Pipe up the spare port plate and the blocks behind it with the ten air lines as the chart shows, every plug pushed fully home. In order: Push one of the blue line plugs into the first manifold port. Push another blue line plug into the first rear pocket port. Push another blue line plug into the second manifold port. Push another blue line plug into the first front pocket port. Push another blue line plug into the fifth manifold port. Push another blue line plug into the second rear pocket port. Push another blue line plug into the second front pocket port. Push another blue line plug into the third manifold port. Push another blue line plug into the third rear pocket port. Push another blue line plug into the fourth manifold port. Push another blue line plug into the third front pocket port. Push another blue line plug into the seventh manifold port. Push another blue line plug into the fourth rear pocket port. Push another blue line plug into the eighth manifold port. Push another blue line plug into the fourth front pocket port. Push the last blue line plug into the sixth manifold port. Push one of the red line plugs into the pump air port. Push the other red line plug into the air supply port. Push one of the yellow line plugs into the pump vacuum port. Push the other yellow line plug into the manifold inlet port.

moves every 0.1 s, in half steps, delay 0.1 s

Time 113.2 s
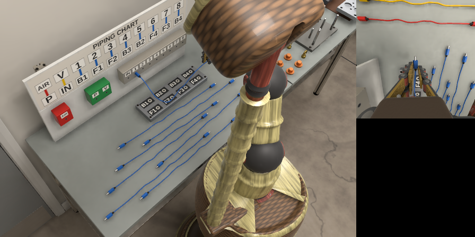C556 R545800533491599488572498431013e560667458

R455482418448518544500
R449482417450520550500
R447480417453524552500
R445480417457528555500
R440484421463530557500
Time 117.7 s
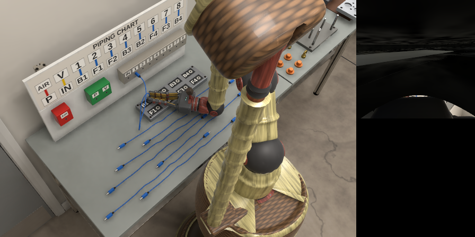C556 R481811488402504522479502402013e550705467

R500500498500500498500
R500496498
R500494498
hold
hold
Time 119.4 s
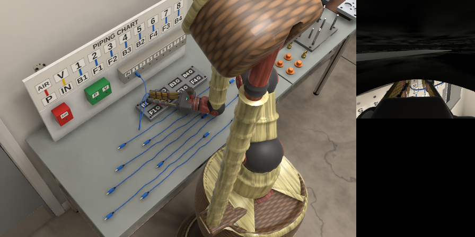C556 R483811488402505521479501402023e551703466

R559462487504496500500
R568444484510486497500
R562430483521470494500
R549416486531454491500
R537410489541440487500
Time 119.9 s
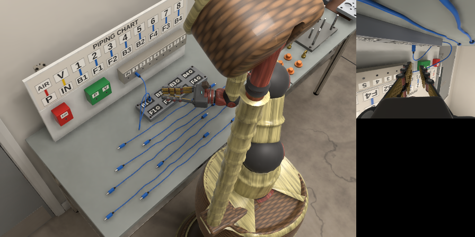C556 R498798484401506508493512401023e566692464

R527408490547430488500
R519412488551426490500
R511418485553426492500
R498430476554426497500
R481450464554426499500
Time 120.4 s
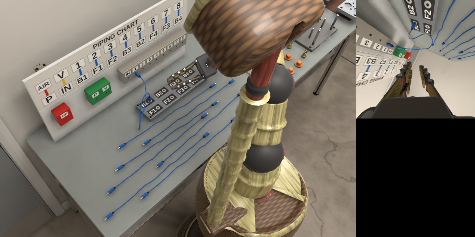C556 R504774480417527451555553436023e564669454

R462470451554426503500
R445488441556426505500
R435500438555424509500
R433504436553424511500
R435504438551426512500
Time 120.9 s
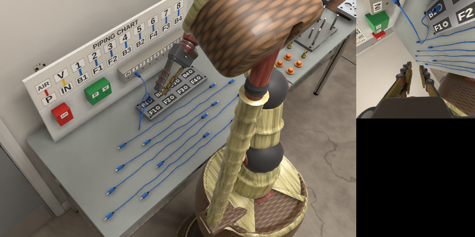C556 R491772467454554429571570506023e549661446

R437502438551426514500
R439502443549426516500
R438502445547428516500
R440502447547430518500
R440502447545430518500
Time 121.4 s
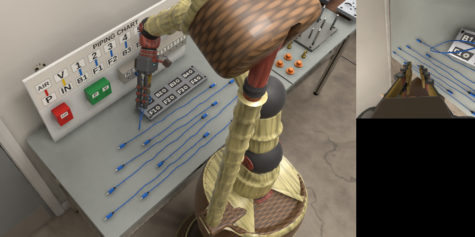C556 R472774451494583445527554580023e530652424

R442500447543428518500
R440502447543428520500
R440502449541428519500
R442502449541430519500
R446510453537436517500
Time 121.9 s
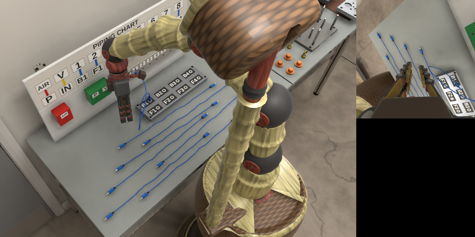C556 R455776437504598482461518590023e525647404

R457524460529448514500
R470544473521462510500
R483562487512480505500
R495576494504492502500
R500584498
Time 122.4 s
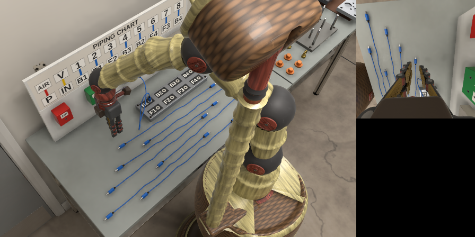C556 R447789431501600500434501575023e518651399

R502582498
R504572498
R504556498
R504538498
R504520498
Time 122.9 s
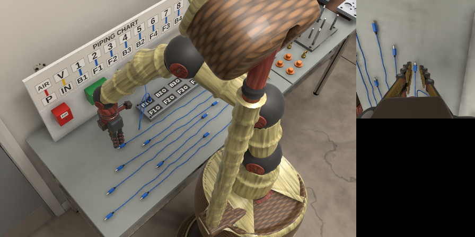C556 R446806431501600500434501575023e511658402

R504506498
hold
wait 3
R504496500
hold
hold
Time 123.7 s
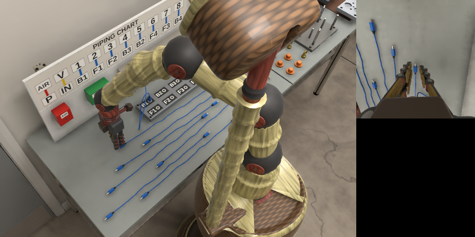C556 R447808431500600500434500575023e510660402

hold
R511506507500502502500
R523516516
R534526523500504500500
R536532523500506500500
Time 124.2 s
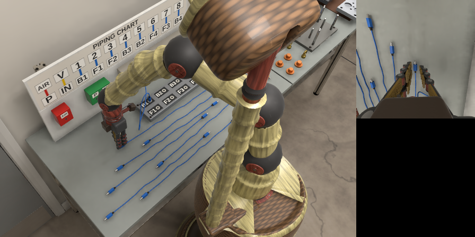C556 R450812434500600500436500577023e510661404

R525534516
R511530507
R504522500
R504516498502500500500
hold
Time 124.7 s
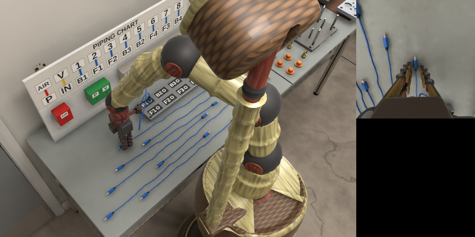C556 R454820436500600500437500578023e509665407

R502502500500500502490
R502502500500500502478
hold
hold
hold
